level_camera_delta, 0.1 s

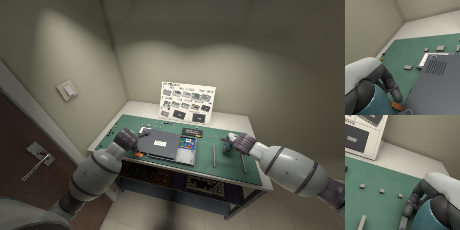R 350 710 490, -14 99 9, 47 -1 88, 11, tips 24 35 133, 26 79 135, 9 54 83. L -240 663 467, 6 100 5, 58 1 -82, 10, tips 24 -37 133, 26 -80 135, 9 -54 93. Base. Head 13 41. Camera 722, 0 65 76, 100 0 0

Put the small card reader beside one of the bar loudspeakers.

R500500500500500500489t500507498i501493497m500500497 L500500500500500500501t500500500i500500500m499500500 B500500500 E500500
